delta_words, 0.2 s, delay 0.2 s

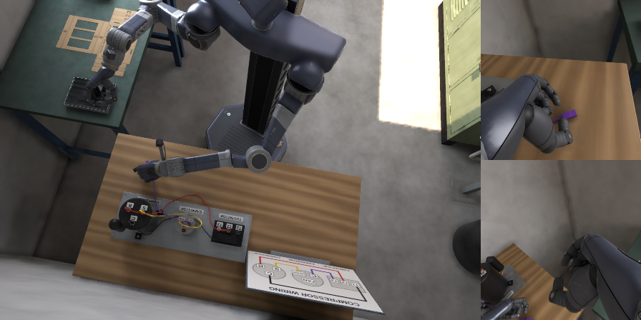R -437 1097 570, 21 64 -74, -96 0 -28, 11, tips 17 29 107, 18 65 108, 6 44 74, -10 40 66, -21 39 60. L -325 1340 424, -18 88 44, 93 0 37, 12, tips 17 -28 107, 18 -66 108, 7 -43 74, -10 -40 66, -21 -39 59. Base. Camera 1360, 5 95 32, 100 -5 0

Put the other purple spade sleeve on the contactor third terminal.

R right 0 tipaway 0t500499500i500500500m500500499r500500499l501500500 L left 4 down 22 away 7 cw 1 close 1t500500500i500500500m500500500r500500500l501500500 B500500500
